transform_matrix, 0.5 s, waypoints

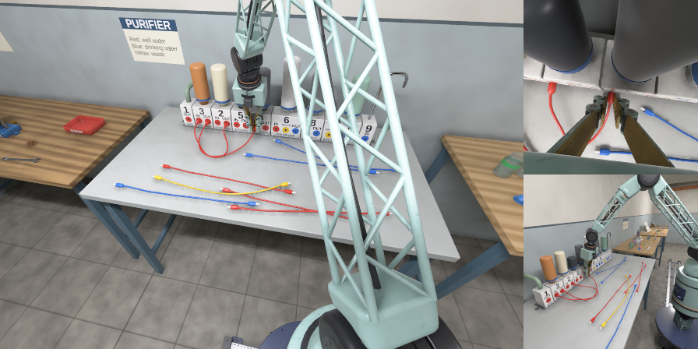R 897 -161 64, 21 -15 -97, -57 -82 0, 15. Base. Head -24 45. Camera 53 178 651, 65 -29 -70, -41 -91 0
matrix: 0.793 -0.573 0.208 0.897 -0.553 -0.819 -0.151 -0.161 0.257 0.004 -0.967 0.064; gripper: 0.015
base: 0.000 0.000 0.000
head: -0.418 0.781

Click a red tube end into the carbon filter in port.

matrix: 0.784 -0.573 0.238 0.905 -0.547 -0.820 -0.170 -0.166 0.293 0.003 -0.956 0.063; gripper: 0.000
base: 0.000 0.000 -0.002
head: -0.424 0.778
